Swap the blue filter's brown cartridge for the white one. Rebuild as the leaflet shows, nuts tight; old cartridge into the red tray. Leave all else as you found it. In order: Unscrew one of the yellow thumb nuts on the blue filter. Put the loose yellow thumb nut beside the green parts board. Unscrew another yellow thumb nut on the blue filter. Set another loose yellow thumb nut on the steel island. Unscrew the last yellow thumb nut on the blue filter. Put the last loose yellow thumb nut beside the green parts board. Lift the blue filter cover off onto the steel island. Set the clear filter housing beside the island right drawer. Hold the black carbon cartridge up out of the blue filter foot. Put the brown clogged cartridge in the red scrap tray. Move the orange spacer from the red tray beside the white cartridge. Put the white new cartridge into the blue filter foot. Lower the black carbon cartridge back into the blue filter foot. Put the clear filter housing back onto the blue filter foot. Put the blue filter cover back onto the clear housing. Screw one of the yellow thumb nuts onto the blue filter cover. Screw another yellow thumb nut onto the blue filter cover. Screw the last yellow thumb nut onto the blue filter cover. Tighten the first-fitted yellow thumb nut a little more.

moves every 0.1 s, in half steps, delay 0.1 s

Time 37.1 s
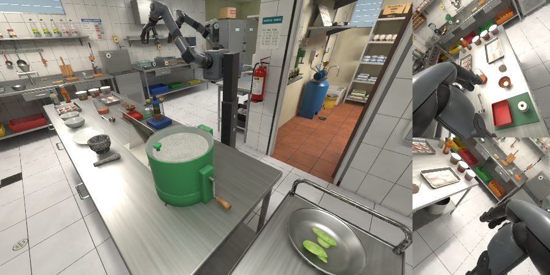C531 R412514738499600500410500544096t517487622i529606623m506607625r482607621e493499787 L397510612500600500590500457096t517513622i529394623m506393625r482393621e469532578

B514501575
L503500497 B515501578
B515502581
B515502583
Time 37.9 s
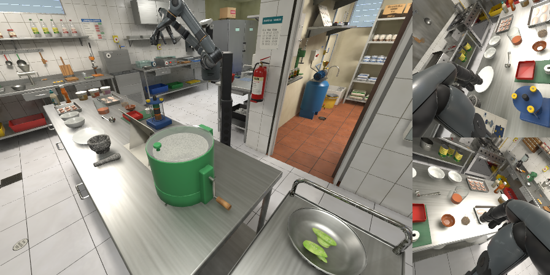C531 R389514676500600500400500494096t517487622i529606623m506607625r482607621e432499756 L439510560500600500600500508096t517513622i529394623m506393625r482393621e521532566

B515502581
B515502579
B514502577
B514502575
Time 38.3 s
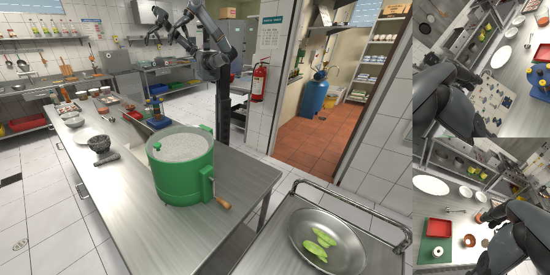C531 R389514644500600500405500469096t517487622i529606623m506607625r482607621e412499733 L467510544500600500595500532096t517513622i529394623m506393625r482393621e544532570

B513502572
B512502567
B512501563
B511501559
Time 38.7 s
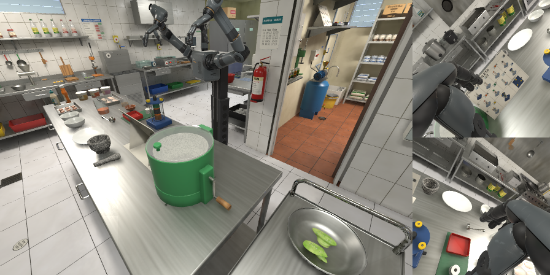C531 R396514620500600500413500451096t517487622i529606623m506607625r482607621e402499715 L491511536500600500587500550096t517513622i529394623m506393625r482393621e559532576

B510501555
B509501551
B508501545
L498500500 B506501537
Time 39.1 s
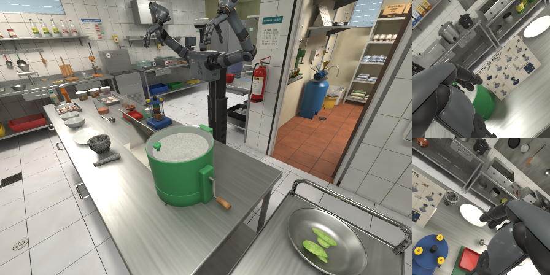C531 R405514601500600500422500437096t517487622i529606623m506607625r482607621e395499695 L513510534500600500577500564096t517513622i529394623m506393625r482393621e574532585

B505501531
B504501526
R497500505 B503501520
B502501512
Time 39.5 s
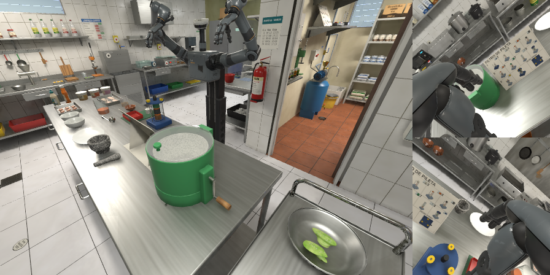C531 R412514589500600500429500429096t517487622i529606623m506607625r482607621e392499682 L527511534500600500570500571096t517513622i529394623m506393625r482393621e582532592

L498498500 B501501505
hold
hold
L499500502
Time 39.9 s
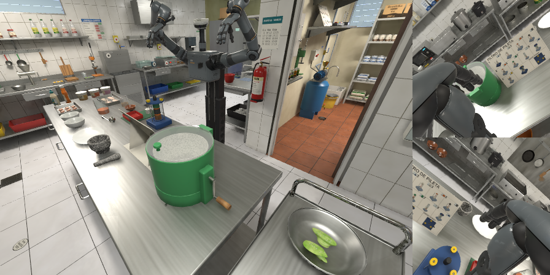C531 R413515588500600500430500428096t517487622i529606623m506607625r482607621e392499681 L528510534500600500569500572096t517513622i529394623m506393625r482393621e582532592

hold
hold
B500500500
Lr500501500
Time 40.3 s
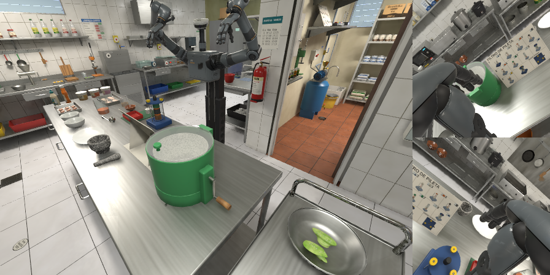C531 R413514588500600499430500428096t517487622i529606623m506607625r482607621e392499681 L528510535500600500569500572096t517513622i529394623m506393625r482393621e582532592

Lr502518501
Lr504547491
Lr505562462
Lr503544447
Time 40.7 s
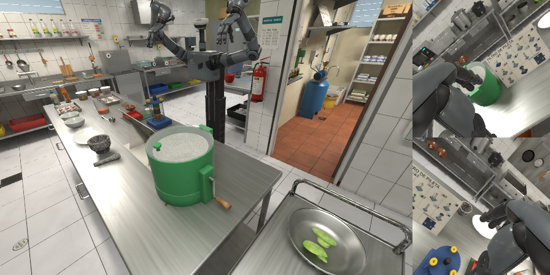C531 R413514588500600499430500428096t517487622i529606623m506607625r482607621e392499681 L528510535500600500569500572096t517513622i529394623m506393625r485429617e582532592

hold
hold
Lr500500495
hold
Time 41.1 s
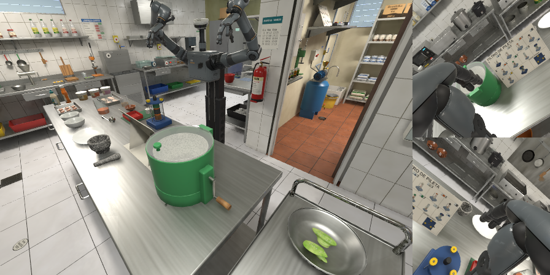C531 R413514588500600499430500428096t517487622i529606623m506607625r482607621e392499681 L528510535500600500569500572096t517513622i529394623m506393625r487460569e582532592

Rr500499500
Rr502482501
Rr504452490
Rr505439462
Rr503458451
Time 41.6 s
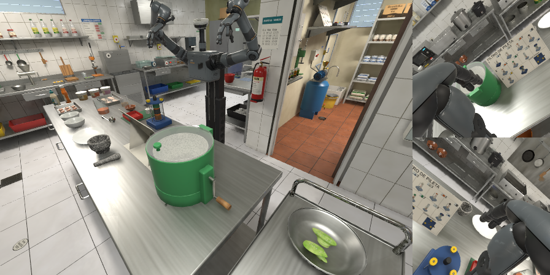C531 R413514588500600499430500428096t517487622i529606623m506607625r484583621e392499681 L528510535500600500569500572096t517513622i529394623m506393625r487460567e582532592

Rr501483463
Rr500497481
Rr500500492
Rr500500496
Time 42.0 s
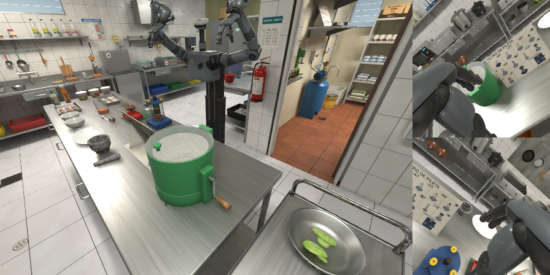C531 R413514588500600499430500428096t517487622i529606623m506607625r487540571e392499681 L528510535500600500569500572096t517513622i529394623m506393625r487460567e582532592

hold
L498502499
L495508497502498500500
L492512494502496500500
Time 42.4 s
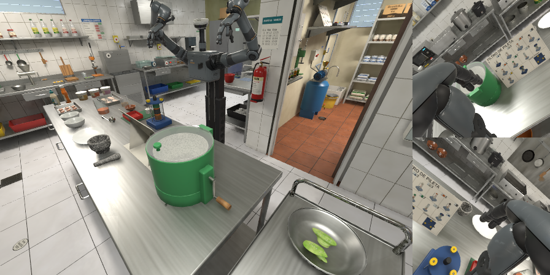C531 R413514588500600499430500428096t517487622i529606623m506607625r487540567e392499681 L528511534500600500569500572096t517513622i529394623m506393625r487460567e582532592

L492516492502496500500
L490520490504496499500e496508491
L485522487506494499500e493508489
L482526486505494497500e494504491
